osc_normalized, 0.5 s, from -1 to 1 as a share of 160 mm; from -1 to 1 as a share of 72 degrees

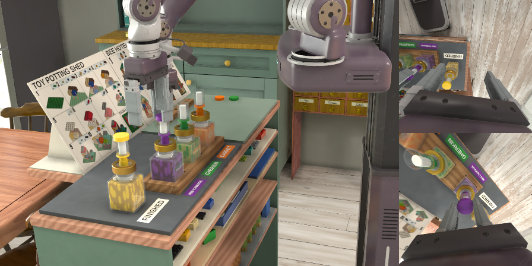R 441 167 1068, 0 0 -100, -68 73 0, 36. L 414 394 1154, 1 0 -100, 34 94 0, 94. Base. Camera 120 1490 1534, 16 -92 -36, -99 -15 -4

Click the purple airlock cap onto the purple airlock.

[0.001, 0.004, -0.043, -0.002, 0.002, 0.000, -0.19, -0.002, -0.002, 0.002, 0.000, 0.000, 0.000, -1.00, 0.000, 0.000, 0.000]
